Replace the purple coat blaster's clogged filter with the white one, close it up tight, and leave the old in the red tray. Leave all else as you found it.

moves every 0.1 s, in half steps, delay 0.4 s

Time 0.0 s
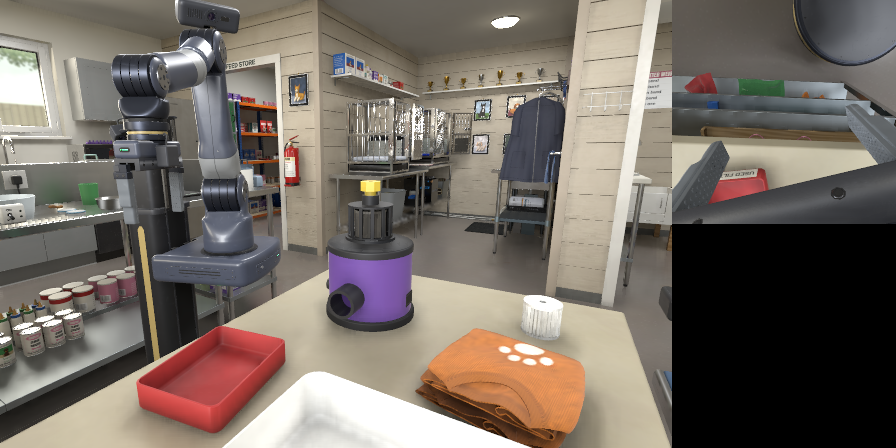C512 R425531409500600499522501598110e426444489

hold
B503496494
B511488479
B520477461
B526471451
B526471452
B519478463
R498498504 B510489480
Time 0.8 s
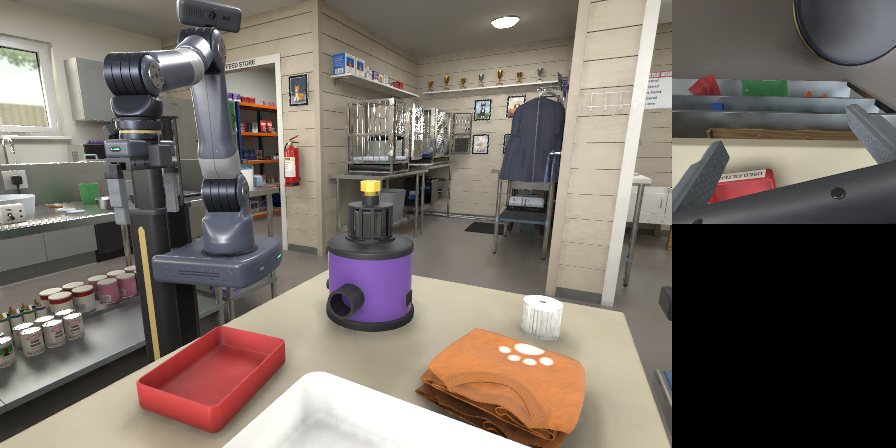C512 R422531403500600499528501596110e427444482

hold
hold
hold
hold
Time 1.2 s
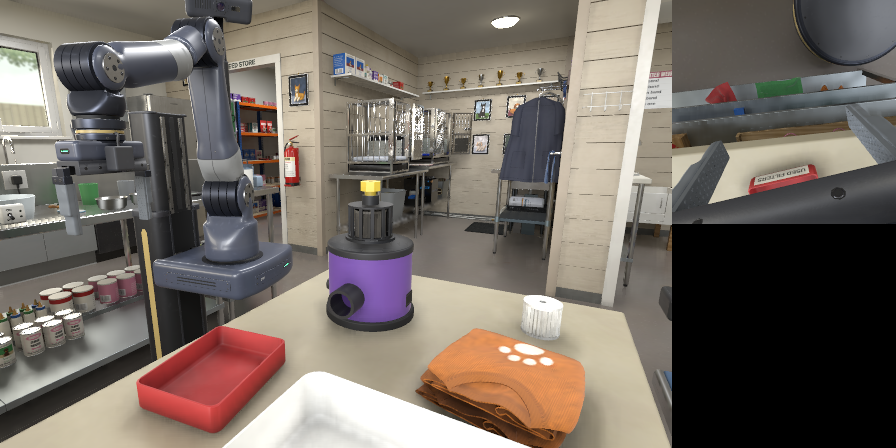C512 R416531390500600500538500592110e430444469

hold
hold
R529488505500524500460
R560476509500550500460
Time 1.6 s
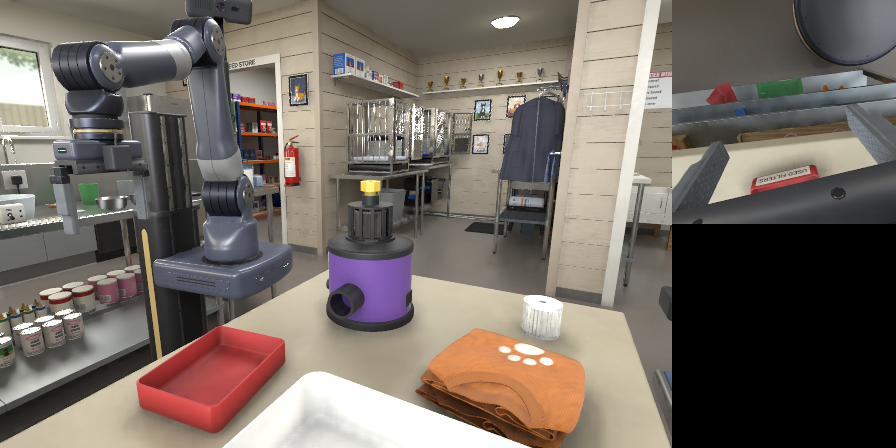C512 R416531391500600500538500592110e430444470

R583472512500568500460
R599472512500578500464
R606474516500582500500
R604474515500582500500
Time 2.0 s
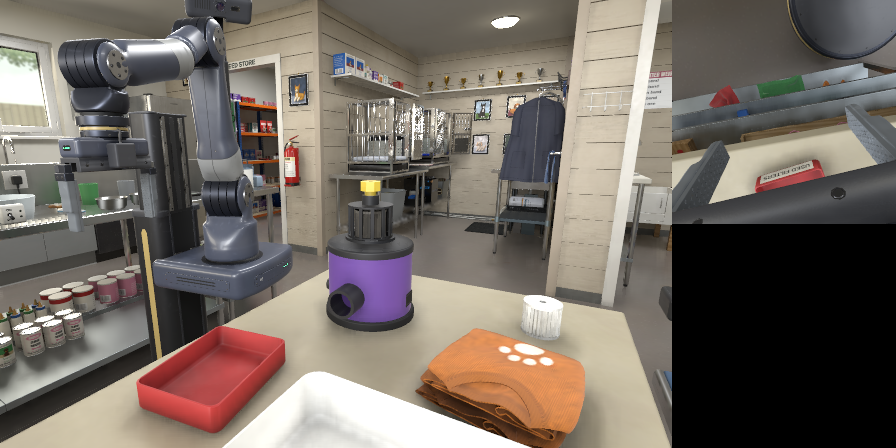C512 R424528392500600499560501580096e431443472

R605476513501582498500
R605476513501582498500
R604478515500582500500
R605478513498582499500
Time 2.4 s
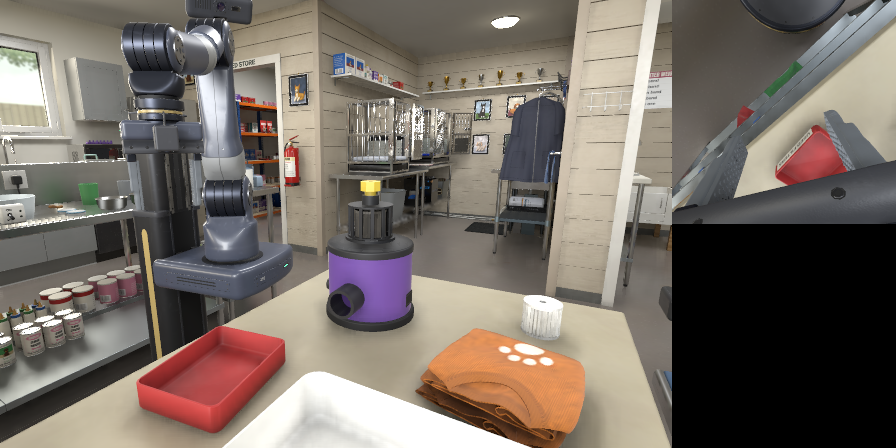C512 R444523395499600500592501538065e435442476

R607480514499584497500
R605480513501584498500
R605480513500584500500
R606480511500586500500
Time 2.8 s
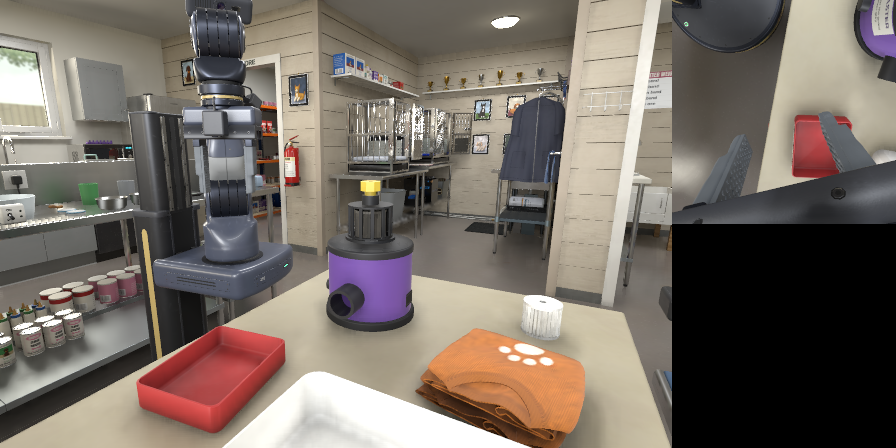C512 R468518398499600499597501477064e439443476

R605480513499588497500
R607482514499590497500
R607484514500590500500
R603486512500588500500
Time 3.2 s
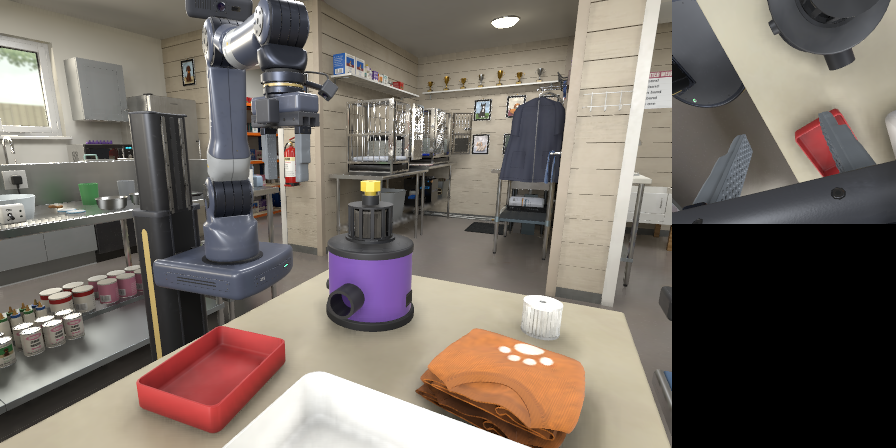C512 R491513401499600500565500424064e446444472

R583492512500574500500
R560498509499556497500
R531500504499530497500
R508500502
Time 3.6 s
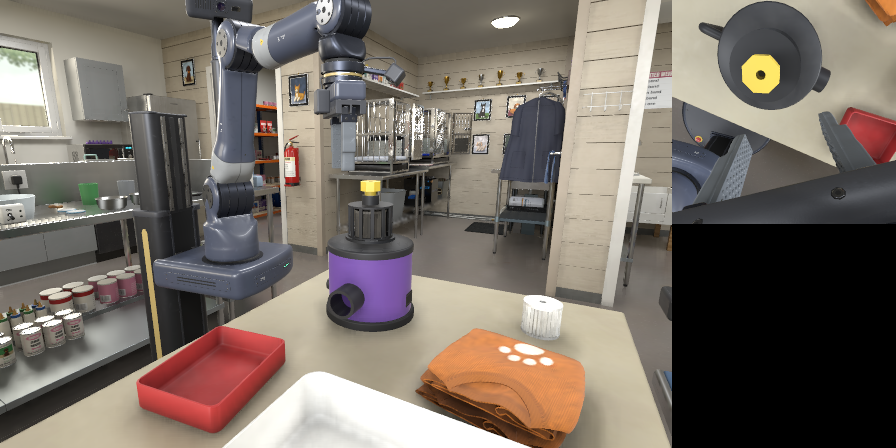C512 R514510404499600500504500400064e457448466

R499500502500502500500
R497498501
hold
hold
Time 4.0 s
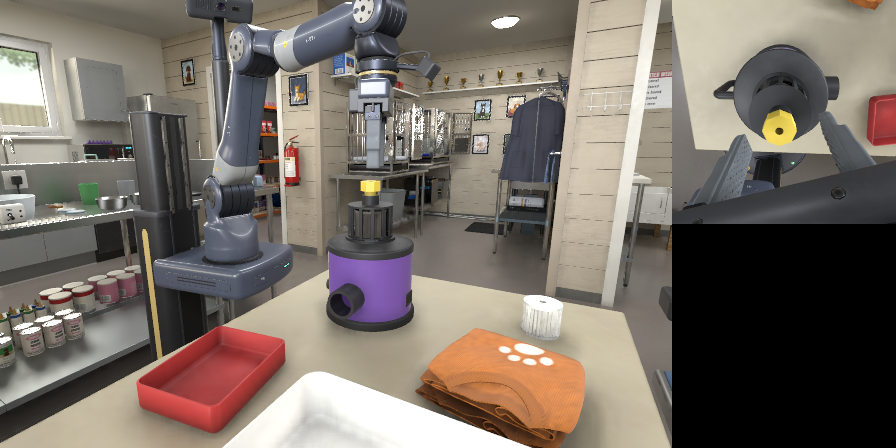C512 R523510405500600500478500403064e462450464

hold
hold
R496498500
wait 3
R493510510500494500500
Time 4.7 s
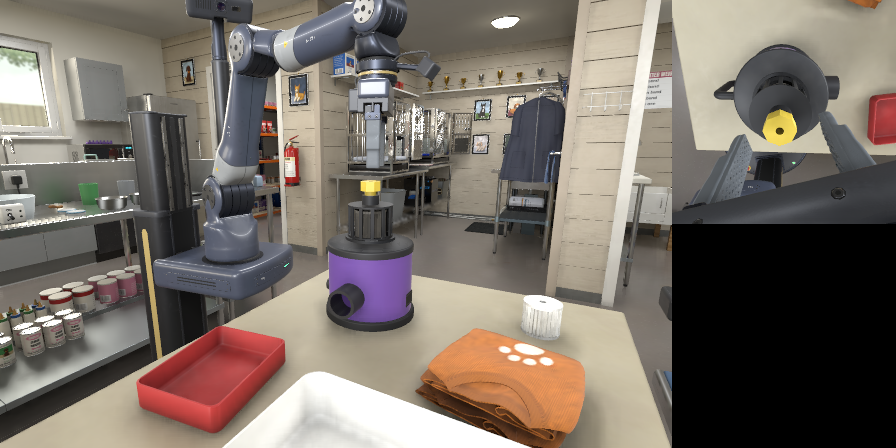C512 R522510405499600500477500403064e462450464

R489524517501490498487
R491534514501488498500
R495540506500488500500
R496536503
R497524501
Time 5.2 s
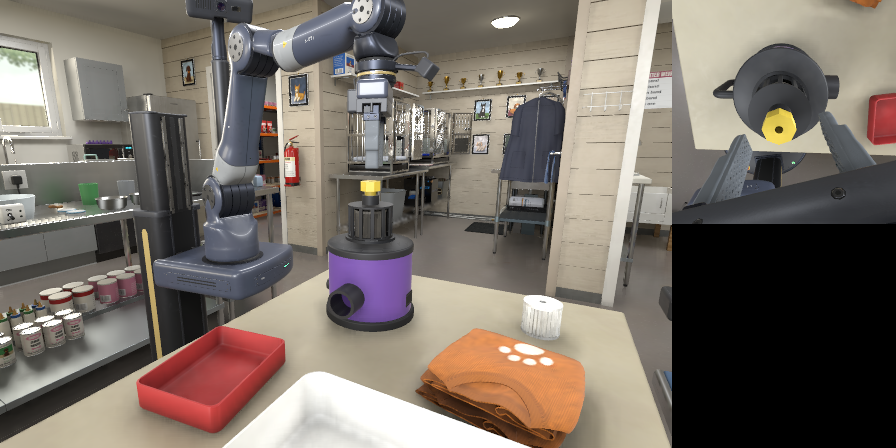C512 R522511406500600500480500402064e461449465

R498514499
hold
hold
R499498502500500500460
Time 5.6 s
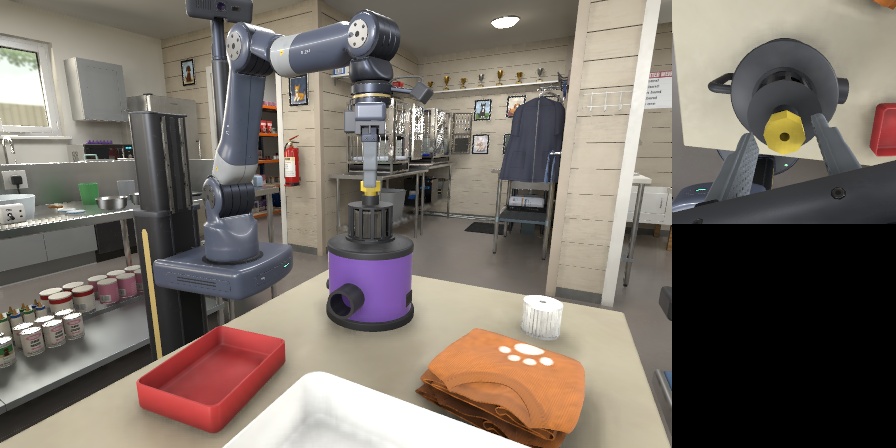C512 R521519408500600500486500401051e460449466

R499498502500500500460
R499498502500500500460
R498498499500500500460
hold
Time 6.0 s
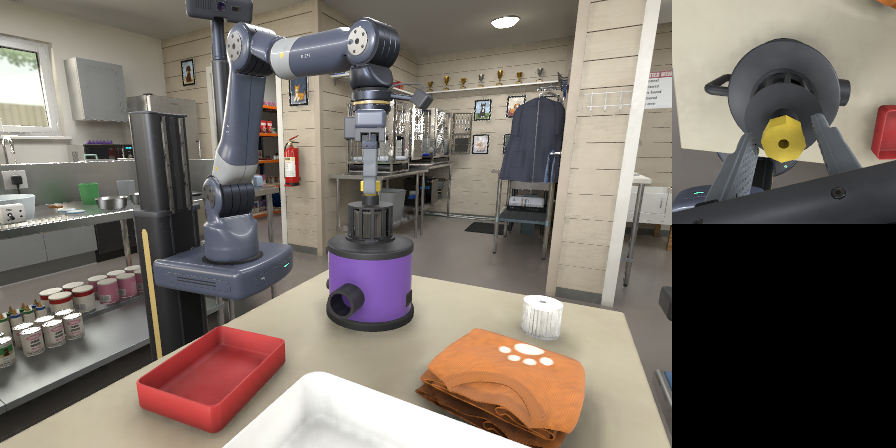C512 R521520407500600500486500401051e461449465

hold
hold
hold
R499498502501452498500
